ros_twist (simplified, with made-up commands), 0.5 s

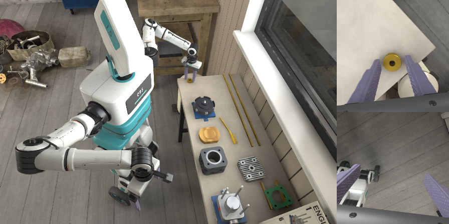R 382 -335 305, 0 0 -100, 0 -100 0, 128. L 161 574 25, 0 0 -100, -100 3 0, 49. Base. Camera 593 -576 1188, -29 55 -79, 88 47 1

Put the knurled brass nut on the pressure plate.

right_twist: {linear: {x: 0.000, y: 0.000, z: 0.000}, angular: {x: 0.00, y: 0.00, z: 0.00}}
right_gripper: {position: 0.128}
left_twist: {linear: {x: -0.001, y: 0.000, z: -0.016}, angular: {x: 0.00, y: 0.00, z: 0.00}}
left_gripper: {position: 0.049}
cmd_vel: {linear: {x: 0.000, y: 0.000}, angular: {z: 0.000}}
